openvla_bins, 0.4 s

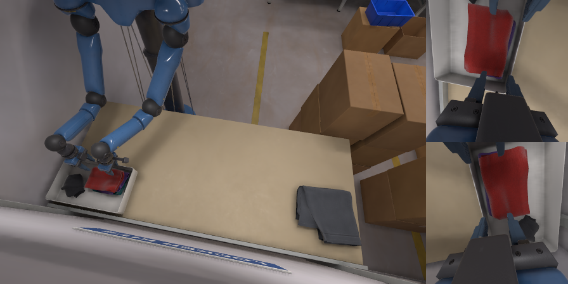R -661 119 1077, 15 51 85, -18 85 -49, 45. L -530 141 1068, -19 46 87, 18 -85 49, 45. Base. Camera 1186, 0 -42 -91

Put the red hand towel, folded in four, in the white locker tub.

129 117 114 119 126 129 122 129 117 115 119 126 129 122 128 128 128
